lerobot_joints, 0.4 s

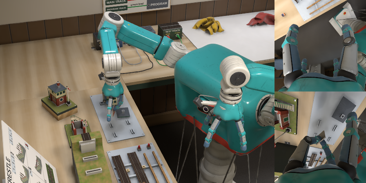R joints 114 72 -90 113 113 -84 -71, 429 -236 908, 0 0 -100, -68 73 0, 0, tips 0 -6 123, 83 0 119, 0 6 123, -81 0 119. L joints 156 75 -120 86 -46 105 -56, 412 325 1132, 0 0 -100, 0 -100 0, 126, tips 0 73 123, 73 0 123, 0 -73 123, -73 0 123. Torso joints 278. Base. Camera 1197 927 1919, -51 -66 -56, -80 60 1
{"right_j1.pos": 113.5, "right_j2.pos": 71.7, "right_j3.pos": -90.3, "right_j4.pos": 113.3, "right_j5.pos": 112.8, "right_j6.pos": -83.6, "right_j7.pos": -70.8, "right_grip.pos": 0, "right_thumb_x.pos": 0.0, "right_thumb_y.pos": -5.5, "right_thumb_z.pos": 122.6, "right_index_x.pos": 83.1, "right_index_y.pos": 0.0, "right_index_z.pos": 118.6, "right_middle_x.pos": 0.0, "right_middle_y.pos": 5.6, "right_middle_z.pos": 122.6, "right_ring_x.pos": -81.1, "right_ring_y.pos": 0.0, "right_ring_z.pos": 119.2, "left_j1.pos": 156.4, "left_j2.pos": 74.6, "left_j3.pos": -120.3, "left_j4.pos": 86.2, "left_j5.pos": -45.5, "left_j6.pos": 105.1, "left_j7.pos": -56.1, "left_grip.pos": 100, "left_thumb_x.pos": 0.0, "left_thumb_y.pos": 72.7, "left_thumb_z.pos": 123.1, "left_index_x.pos": 72.8, "left_index_y.pos": 0.0, "left_index_z.pos": 123.1, "left_middle_x.pos": 0.0, "left_middle_y.pos": -72.8, "left_middle_z.pos": 123.1, "left_ring_x.pos": -72.8, "left_ring_y.pos": 0.0, "left_ring_z.pos": 123.1, "t1.pos": 278.2, "forward.pos": 0.0, "left.pos": 0.0, "turn_left.pos": 0.0}

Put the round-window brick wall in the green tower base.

{"right_j1.pos": 115.8, "right_j2.pos": 61.1, "right_j3.pos": -95.3, "right_j4.pos": 83.9, "right_j5.pos": 115.3, "right_j6.pos": -88.4, "right_j7.pos": -46.1, "right_grip.pos": 0, "right_thumb_x.pos": 0.0, "right_thumb_y.pos": 5.0, "right_thumb_z.pos": 116.1, "right_index_x.pos": 80.9, "right_index_y.pos": 0.0, "right_index_z.pos": 120.0, "right_middle_x.pos": 0.0, "right_middle_y.pos": -10.0, "right_middle_z.pos": 112.1, "right_ring_x.pos": -75.1, "right_ring_y.pos": 0.0, "right_ring_z.pos": 121.6, "left_j1.pos": 156.4, "left_j2.pos": 74.6, "left_j3.pos": -120.3, "left_j4.pos": 86.1, "left_j5.pos": -45.5, "left_j6.pos": 105.1, "left_j7.pos": -56.1, "left_grip.pos": 100, "left_thumb_x.pos": 0.0, "left_thumb_y.pos": 72.7, "left_thumb_z.pos": 123.1, "left_index_x.pos": 72.8, "left_index_y.pos": 0.0, "left_index_z.pos": 123.1, "left_middle_x.pos": 0.0, "left_middle_y.pos": -72.8, "left_middle_z.pos": 123.1, "left_ring_x.pos": -72.8, "left_ring_y.pos": 0.0, "left_ring_z.pos": 123.1, "t1.pos": 277.9, "forward.pos": 0.0, "left.pos": 0.0, "turn_left.pos": 0.0}
